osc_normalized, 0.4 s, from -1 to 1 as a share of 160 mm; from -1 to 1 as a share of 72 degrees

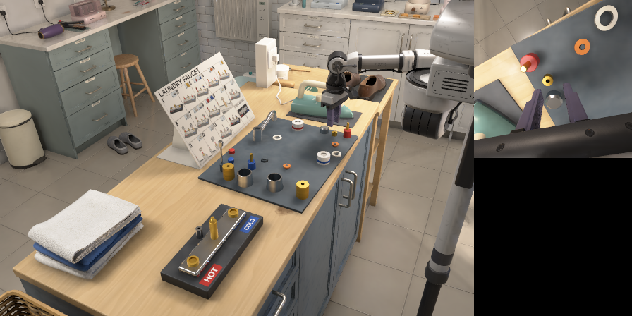R 582 -270 72, -1 0 -100, 19 98 0, 32. Base. Camera 106 1108 838, 46 -70 -54, -85 -52 -5

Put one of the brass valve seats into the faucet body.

[-0.004, -0.005, -0.047, 0.006, 0.000, -0.006, 0.43, 0.000, 0.000, 0.000]
